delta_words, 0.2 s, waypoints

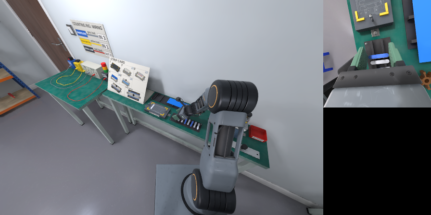R 112 622 490, -56 76 32, 50 0 87, 54. Base. Camera 667, 0 74 67, 100 0 0

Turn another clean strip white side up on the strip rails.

R left 2 down 1 away 2 tipnear 7 ccw 1 tipright 13 close 2 B500500500
